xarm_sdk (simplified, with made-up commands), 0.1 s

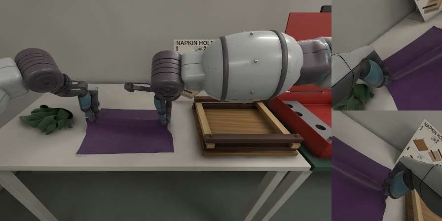R 741 7 62, 0 0 -100, 100 -8 0, 0, tips 21 44 154, 30 62 155, 6 59 154. L 761 281 61, -1 -1 -100, -100 8 1, 0, tips 20 -46 154, 30 -63 155, 6 -61 155. Base. Head 0 35. Camera 269 0 432, 81 0 -58, 0 -100 0
right.set_servo_cartesian([741.4, 6.7, 61.7, -179.9, 0.0, 85.4])
right.set_gripper_position(0)
right.move_thumb(21.4, 44.3, 154.0)
right.move_index(29.9, 61.7, 154.5)
right.move_middle(5.8, 59.3, 154.2)
left.set_servo_cartesian([760.8, 280.5, 60.6, 179.6, -0.4, -94.4])
left.set_gripper_position(0)
left.move_thumb(20.1, -45.6, 154.1)
left.move_index(29.6, -62.9, 155.0)
left.move_middle(6.0, -60.9, 155.0)
base.move(0.0, 0.0, 0.0)
head.move(0.0, 35.5)

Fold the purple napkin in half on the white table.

right.set_servo_cartesian([735.1, 6.7, 72.7, -178.9, 0.1, 85.9])
right.set_gripper_position(2)
right.move_thumb(23.2, 64.4, 147.9)
right.move_index(28.9, 49.0, 150.0)
right.move_middle(6.5, 55.0, 152.2)
left.set_servo_cartesian([752.4, 280.7, 71.6, 178.6, 0.0, -93.8])
left.move_thumb(23.3, -66.5, 147.1)
left.move_index(28.7, -50.4, 150.4)
left.move_middle(6.6, -55.1, 152.2)
